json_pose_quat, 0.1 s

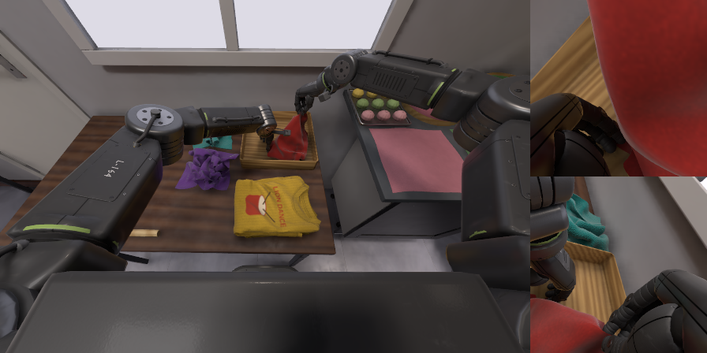R 636 -127 936, 0 0 -100, 69 73 0, 0, tips 13 36 103, 18 47 105, 3 45 105, -10 40 102, -23 42 91. L 619 -15 784, -15 2 -99, -98 11 15, 41, tips 12 -12 104, 17 -67 106, 3 -66 105, -11 -67 102, -23 -69 92. Base. Head 0 58. Camera 124 -1 1337, 53 0 -85, 0 -100 0
{"right": {"position": [0.636, -0.127, 0.936], "rotation": [0.000, -0.370, -0.929, -0.001], "gripper": 0.000, "thumb": [0.013, 0.036, 0.103], "index": [0.018, 0.047, 0.105], "middle": [0.003, 0.045, 0.105], "ring": [-0.010, 0.040, 0.102], "little": [-0.023, 0.042, 0.091]}, "left": {"position": [0.619, -0.015, 0.784], "rotation": [0.052, 0.665, -0.743, -0.058], "gripper": 0.041, "thumb": [0.012, -0.012, 0.104], "index": [0.017, -0.067, 0.106], "middle": [0.003, -0.066, 0.105], "ring": [-0.011, -0.067, 0.102], "little": [-0.023, -0.069, 0.092]}, "base": [0.000, 0.000, 0.000], "head": [0.002, 1.011]}

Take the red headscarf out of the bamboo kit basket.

{"right": {"thumb": [0.014, 0.042, 0.101], "index": [0.017, 0.041, 0.103], "middle": [0.003, 0.042, 0.104]}, "left": {"position": [0.619, -0.015, 0.781], "index": [0.018, -0.066, 0.106], "middle": [0.004, -0.067, 0.105]}, "head": [0.003, 1.010]}
